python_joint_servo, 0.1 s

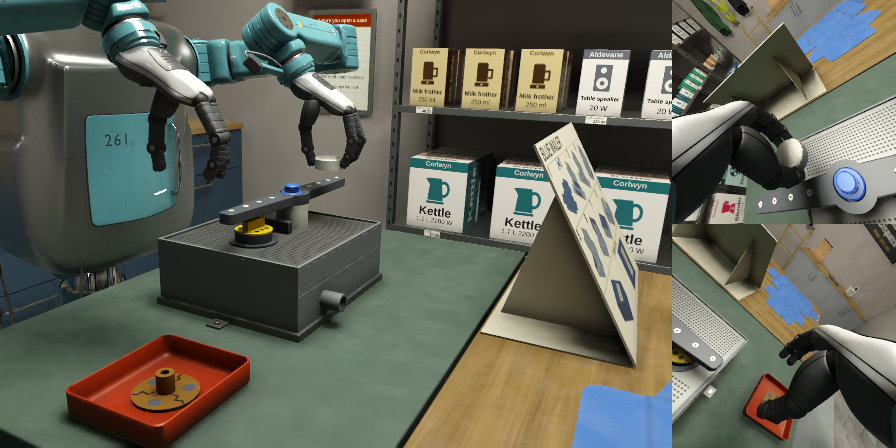R joints 106 59 -80 133 -112 89 -108, 456 -210 233, 0 0 -100, 100 1 0, 70, tips 15 4 124, 24 90 125, 6 89 125. L joints 106 25 -87 115 62 -102 103, 494 82 208, 1 0 -100, -95 -30 -1, 38, tips 15 -19 124, 23 -72 126, 7 -72 125. Torso joints 270. Base. Camera 932 -725 348, -45 85 -26, 88 47 3
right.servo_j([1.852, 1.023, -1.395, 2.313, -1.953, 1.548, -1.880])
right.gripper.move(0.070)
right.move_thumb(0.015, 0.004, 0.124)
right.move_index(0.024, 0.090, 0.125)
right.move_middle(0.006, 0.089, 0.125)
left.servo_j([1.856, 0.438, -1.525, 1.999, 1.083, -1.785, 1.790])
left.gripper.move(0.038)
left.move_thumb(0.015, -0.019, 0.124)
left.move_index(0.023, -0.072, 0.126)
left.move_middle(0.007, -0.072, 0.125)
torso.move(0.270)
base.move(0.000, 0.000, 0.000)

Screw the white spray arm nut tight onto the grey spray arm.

right.servo_j([1.854, 1.021, -1.394, 2.313, -1.951, 1.550, -1.878])
right.gripper.move(0.071)
right.move_thumb(0.016, 0.004, 0.124)
right.move_middle(0.006, 0.090, 0.125)
left.servo_j([1.971, 0.281, -1.628, 1.982, 1.218, -1.799, 2.033])
left.gripper.move(0.023)
left.move_thumb(0.016, -0.034, 0.121)
left.move_index(0.023, -0.064, 0.124)
left.move_middle(0.006, -0.064, 0.123)
